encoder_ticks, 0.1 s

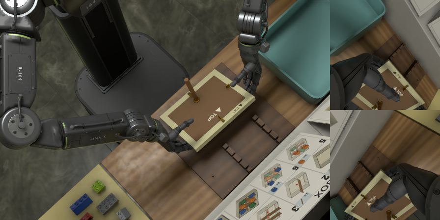R joints 81 47 -114 105 54 -29 168, 522 -91 127, 25 88 -39, 32 -46 -83, 81, tips 13 -11 103, 18 88 105, 4 91 105, -10 90 103, -24 87 86. L joints 83 50 -116 103 65 -26 154, 529 121 128, 22 -89 -40, -34 -46 82, 81, tips 13 10 103, 18 -89 104, 2 -92 105, -11 -89 102, -24 -88 86. Torso joints 765. Base. Camera 860 -317 1457, -31 16 -94, 68 73 -10
2968,2581,746,3248,2659,1716,3959,81,13,-11,103,18,88,105,4,91,105,-10,90,103,-24,87,86,2987,2617,728,3218,2786,1756,3795,81,13,10,103,18,-89,104,2,-92,105,-11,-89,102,-24,-88,86,765,0,0,2048

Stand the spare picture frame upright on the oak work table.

2787,2656,946,3358,2372,1638,4036,73,12,-11,103,18,89,104,3,81,107,-11,90,103,-24,89,86,2859,2697,871,3331,2450,1729,3966,74,12,10,103,17,-89,104,3,-80,106,-11,-88,103,-24,-88,86,765,0,0,2048
